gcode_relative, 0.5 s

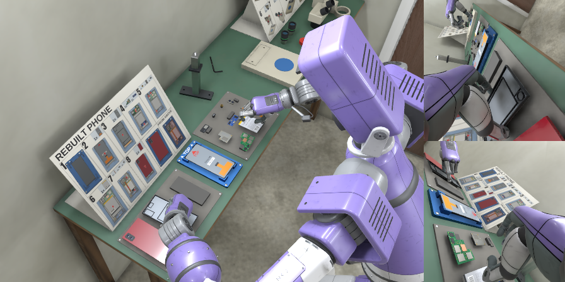R 468 -151 65, 47 18 -87, 59 66 46, 25, tips 16 19 107, 16 75 107, 6 43 74, -10 40 66. L 505 252 17, 56 2 -83, -5 100 -1, 47, tips 15 -5 124, 15 -89 125, 6 -44 70, -10 -40 62. Base. Camera 87 708 1159, 32 -52 -79, -85 -53 0

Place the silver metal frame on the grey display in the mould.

T1 G91 G1 X0.0 Y0.0 Z0.0 A0.0 B0.0 C0.0 S25.1
T2 G91 G1 X0.2 Y-2.2 Z14.6 A0.0 B0.0 C0.0 S32.1
T2 M100 (ring) 0.0 -1.0 -1.0
